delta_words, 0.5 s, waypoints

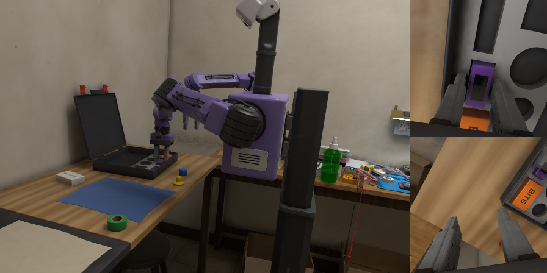R -48 249 1386, 0 100 0, -89 0 -46, 47. L -170 393 1291, 0 100 0, -97 0 24, 33. Base. Camera 1226, 2 21 98, 100 -7 0

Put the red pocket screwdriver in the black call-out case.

R left 94 down 30 away 97 ccw 27 L left 6 up 78 near 73
